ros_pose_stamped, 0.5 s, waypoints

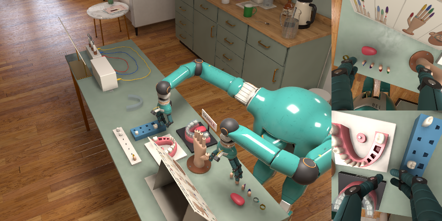R 354 -532 924, 0 0 -100, -5 -100 0, 15, tips 0 -17 145, 12 15 146, -12 15 147. L 431 -86 990, 0 0 -100, 0 -100 0, 126, tips 0 75 145, 12 -74 147, -12 -74 147. Base. Camera 1205 395 2039, -53 -57 -63, -71 70 -4
right_pose: {position: {x: 0.3539, y: -0.5317, z: 0.9237}, orientation: {x: -1.000, y: 0.026, z: -0.002, w: 0.001}}
right_gripper: {position: 0.0148}
right_thumb: {thumb_x: 0.0000, thumb_y: -0.0166, thumb_z: 0.1454}
right_index: {index_x: 0.0115, index_y: 0.0153, index_z: 0.1465}
right_middle: {middle_x: -0.0115, middle_y: 0.0153, middle_z: 0.1467}
left_pose: {position: {x: 0.4309, y: -0.0859, z: 0.9897}, orientation: {x: 1.000, y: 0.000, z: 0.000, w: 0.000}}
left_gripper: {position: 0.1261}
left_thumb: {thumb_x: 0.0000, thumb_y: 0.0751, thumb_z: 0.1454}
left_index: {index_x: 0.0115, index_y: -0.0740, index_z: 0.1466}
left_middle: {middle_x: -0.0115, middle_y: -0.0740, middle_z: 0.1466}
base: {forward: 0.0000, left: 0.0000, turn_left: 0.000}

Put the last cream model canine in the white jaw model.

right_pose: {position: {x: 0.3319, y: -0.5804, z: 0.9153}, orientation: {x: -0.866, y: 0.499, z: 0.001, w: 0.001}}
right_gripper: {position: 0.0147}
right_thumb: {thumb_x: 0.0000, thumb_y: -0.0165, thumb_z: 0.1454}
right_index: {index_x: 0.0115, index_y: 0.0154, index_z: 0.1464}
right_middle: {middle_x: -0.0115, middle_y: 0.0155, middle_z: 0.1467}
left_pose: {position: {x: 0.4309, y: -0.0860, z: 0.9895}, orientation: {x: 1.000, y: 0.000, z: 0.000, w: 0.000}}
